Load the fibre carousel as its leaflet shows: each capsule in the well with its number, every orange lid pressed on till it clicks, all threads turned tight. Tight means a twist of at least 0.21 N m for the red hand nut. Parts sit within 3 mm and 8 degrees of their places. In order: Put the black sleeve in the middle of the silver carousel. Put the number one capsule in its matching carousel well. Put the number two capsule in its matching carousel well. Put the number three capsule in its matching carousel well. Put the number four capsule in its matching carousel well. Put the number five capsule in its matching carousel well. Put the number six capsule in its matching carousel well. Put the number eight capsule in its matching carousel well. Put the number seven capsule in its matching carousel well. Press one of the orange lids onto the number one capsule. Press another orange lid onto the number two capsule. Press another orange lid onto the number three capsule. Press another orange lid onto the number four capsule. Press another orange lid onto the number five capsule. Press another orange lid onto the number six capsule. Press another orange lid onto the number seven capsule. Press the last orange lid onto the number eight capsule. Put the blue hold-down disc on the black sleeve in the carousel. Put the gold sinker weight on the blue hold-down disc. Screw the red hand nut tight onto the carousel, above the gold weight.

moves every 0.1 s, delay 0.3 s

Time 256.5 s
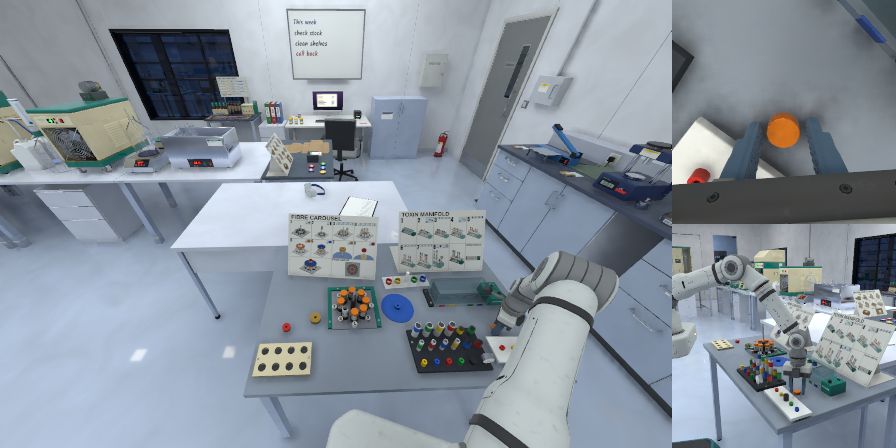C537 R656712364500600500568500574038e612585319

hold
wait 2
R498486500
R496471501501500501500
R487457502
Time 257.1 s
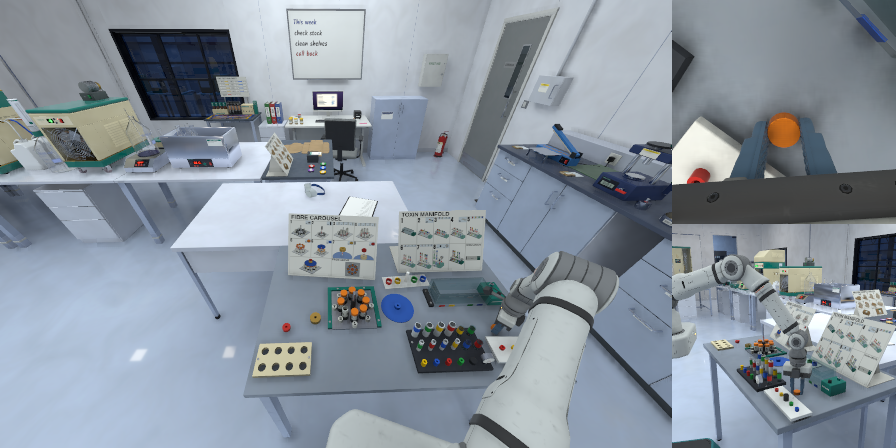C537 R656712364500600500568500574028e612585319

R476454502501500501500
R464458504501500502500
R455465504502500502500
R449474504502500502500
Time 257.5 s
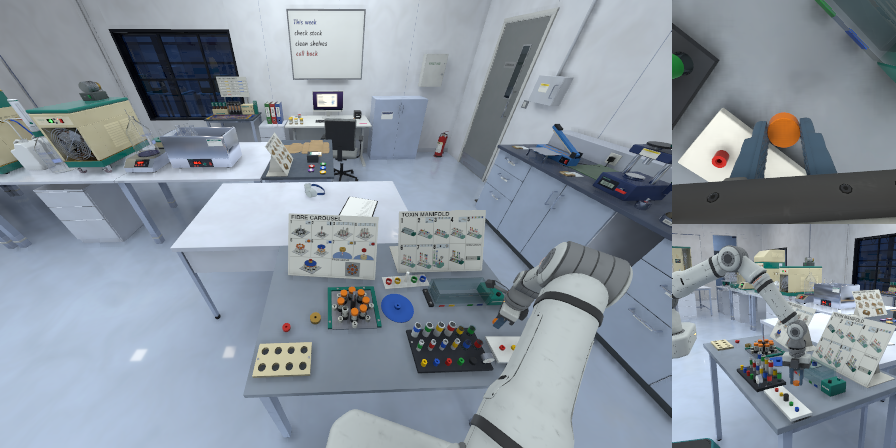C537 R652699365499600501568500574028e609577317

R446480504501500502500
R444486505501500502500
R443490505501500502500
R442494505501500502500
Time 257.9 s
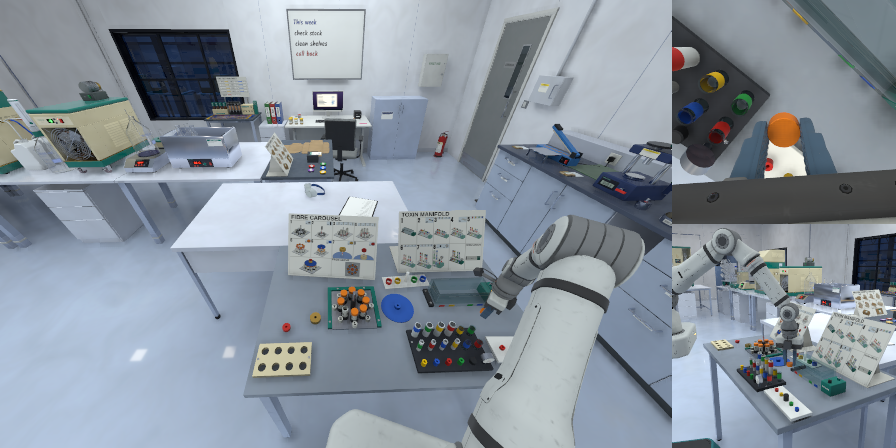C537 R634686366497600504568499574028e598561315

R442496505501500502500
R442498505502500502500
R443499505502500502500
R442500504501500503500
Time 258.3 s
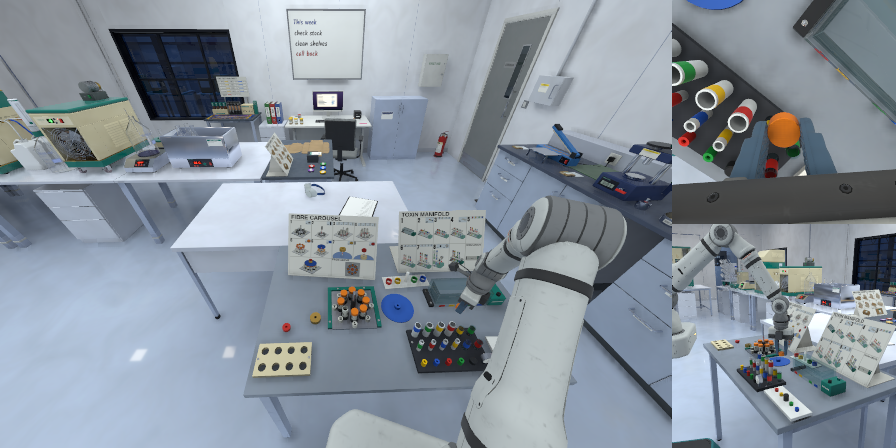C537 R613683368496600505568500573028e586552315

R442501505501500503500
R442503505502500502500
R443503504502500502500
R443503505
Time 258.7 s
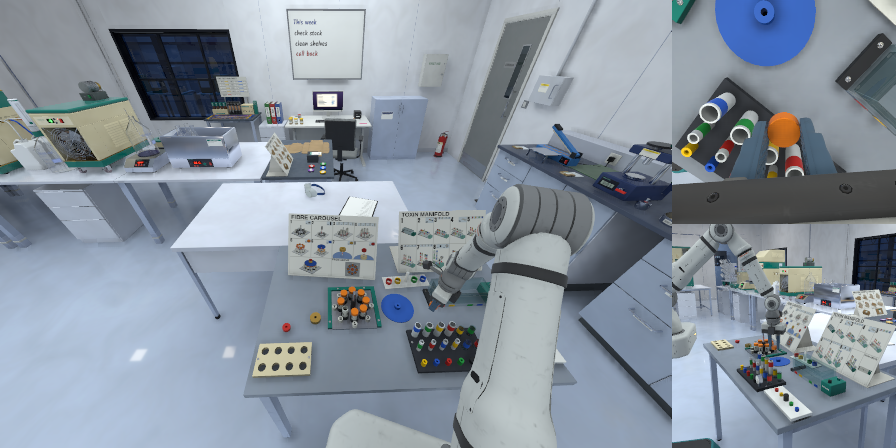C537 R587682370492599507568500573028e574548317

R443503505501500502500
R442504505502500502500
R442504505502500502500
R443505505502500502500
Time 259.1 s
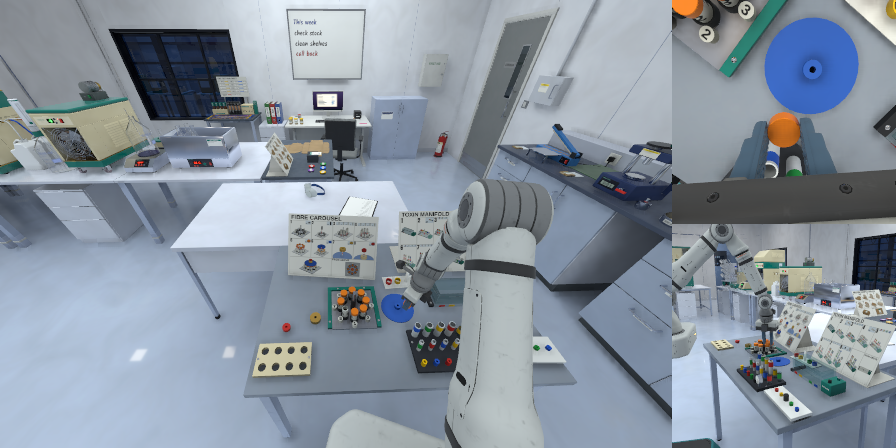C537 R563684372491599509568500573028e561547319

R443505505501500502500
R443506505501500502500
R443506505502500502500
R447508504502500502500
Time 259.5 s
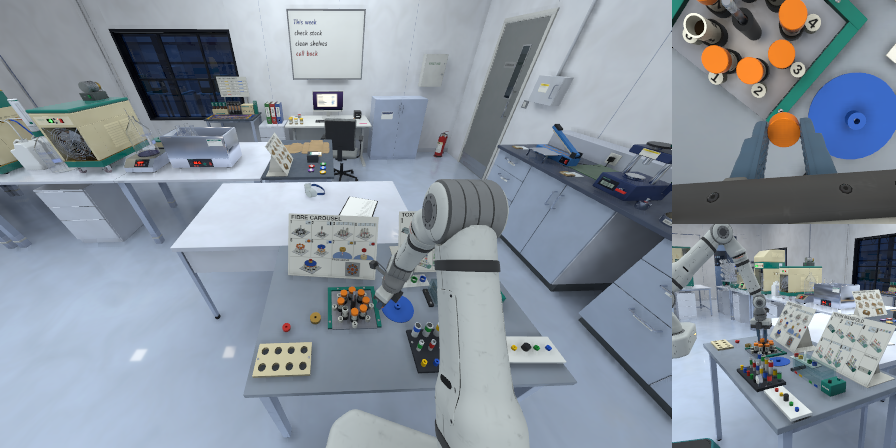C537 R540686374488599512568499573028e548547322

R454508504501500502500
R466510503501500502500
R477509502
R489506501
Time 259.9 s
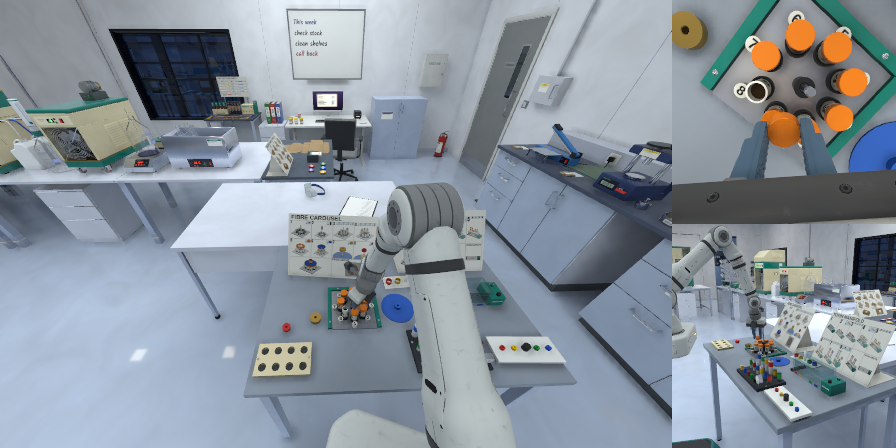C537 R517689375486598513568500573028e535550323

R496502500
hold
hold
R501504499
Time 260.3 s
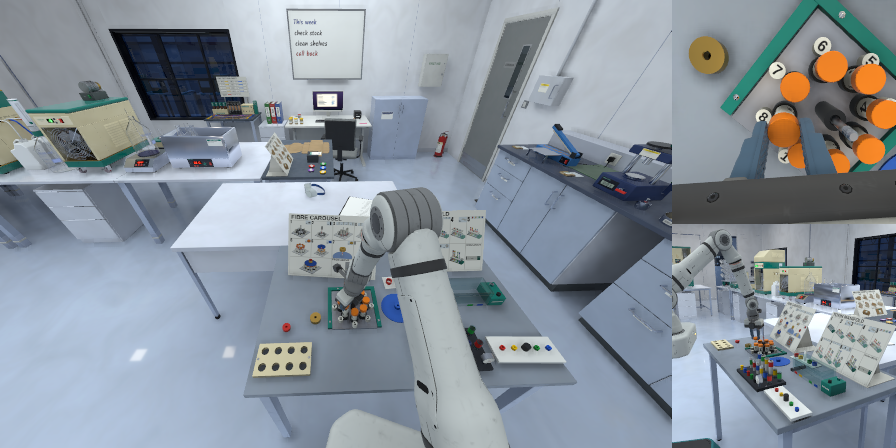C537 R509692376485598514568500573028e528553325

R502509498
R502510499
R501506500
R499504501
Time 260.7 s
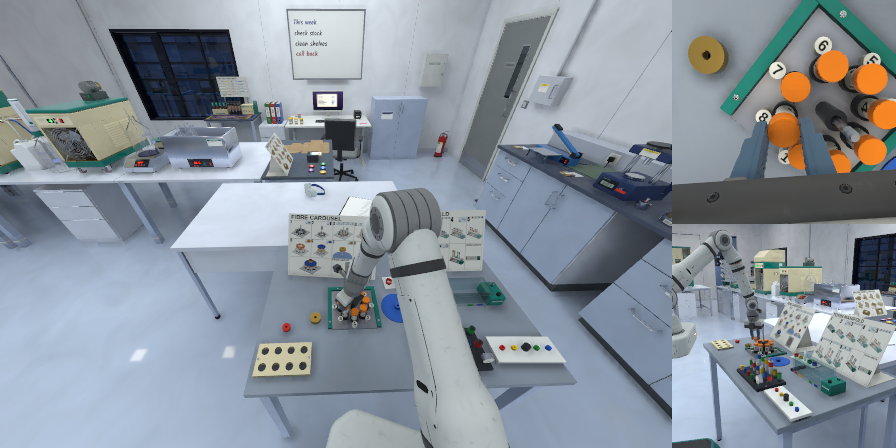C537 R509692376485598514568500573028e528554326

R498503501
R498504501496500496500
R499503500492500492500
R500504500491500490500
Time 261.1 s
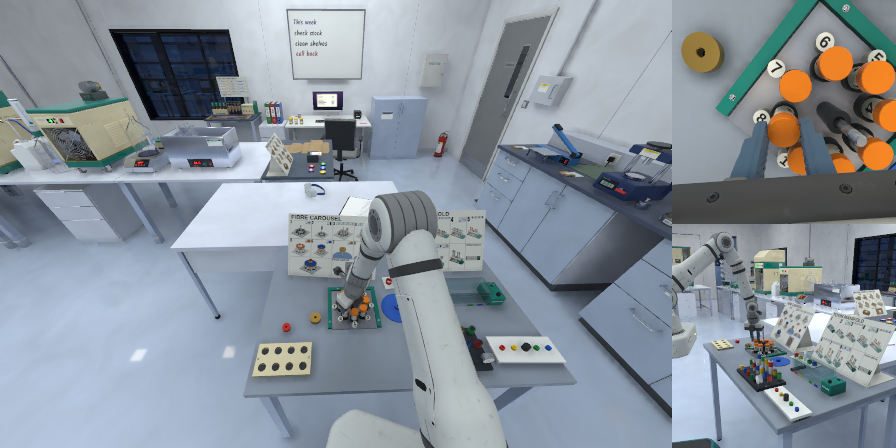C537 R509696376485598514568500573028e528556327

R501506499492500491500
R501508499494500493500
R501510500496500496500
R500511500
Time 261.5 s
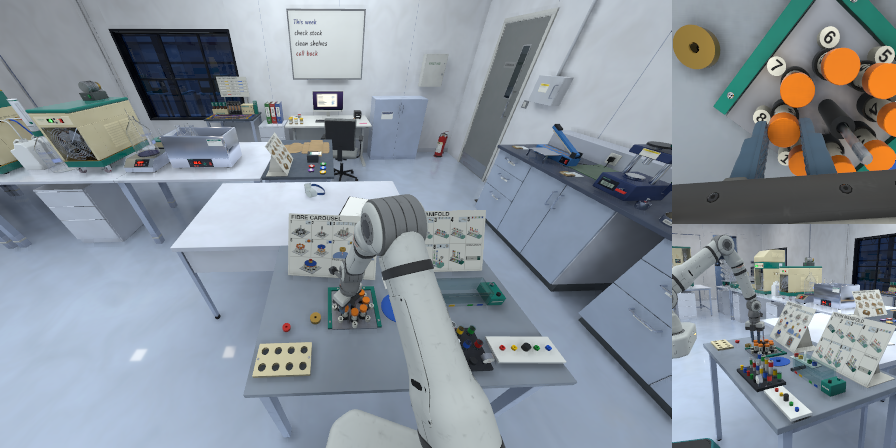C537 R509698376495600504568500573028e525558329

R500512499
hold
hold
hold
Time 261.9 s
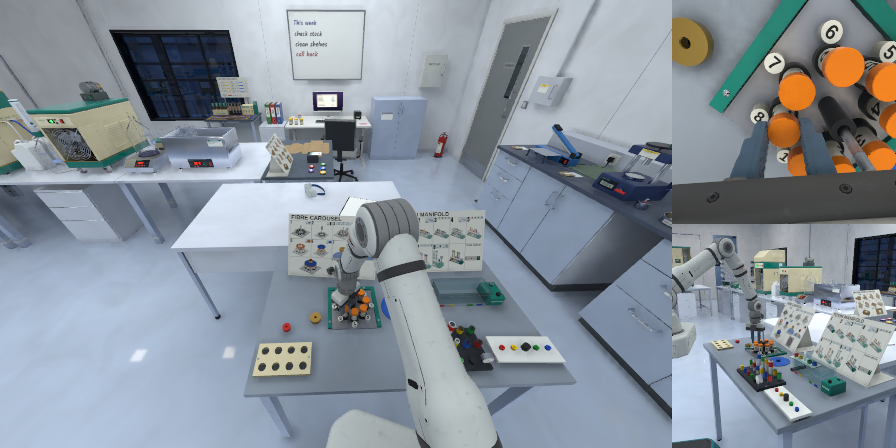C537 R509699377500600500568500573028e523562331

R500503499
R500499499500500500510
R500498499500500500509
hold
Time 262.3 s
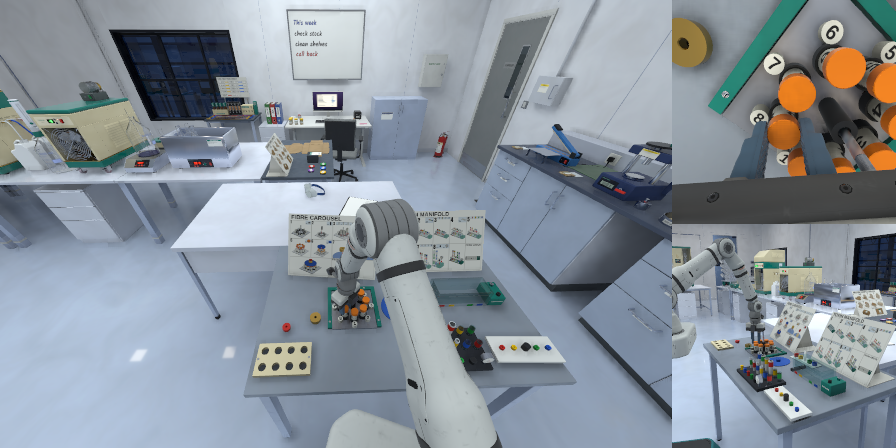C537 R509699377500600500568500573028e523562331

hold
R500500500
hold
hold
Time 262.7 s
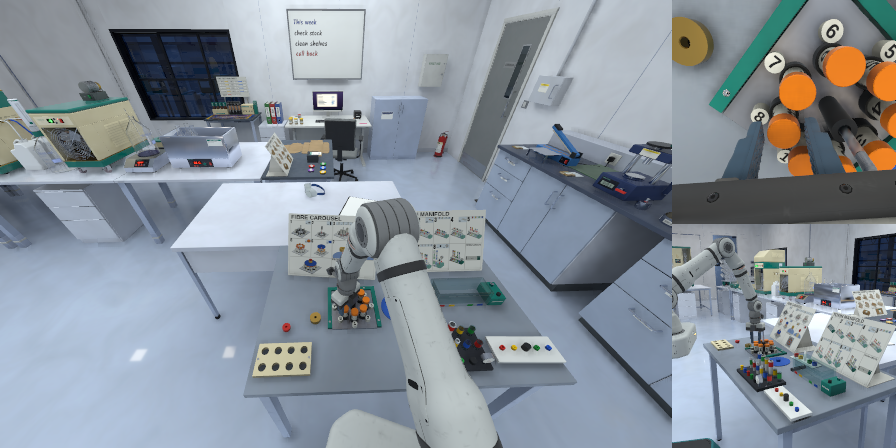C537 R509699376500600500568500573037e523561330

R500485500
R500470500
R501454500
R503447500
R506443502
R512445502
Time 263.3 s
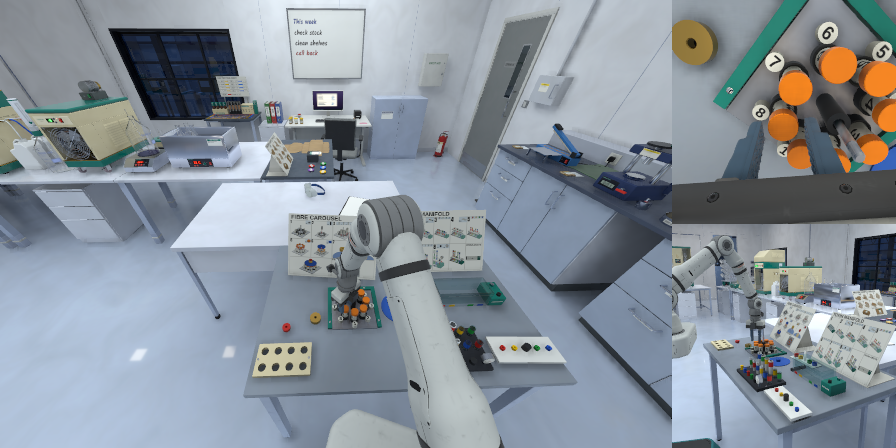C537 R509693376500600500568500573037e524557327

R524458505
R537475507
R544502508499499500500
R545524508
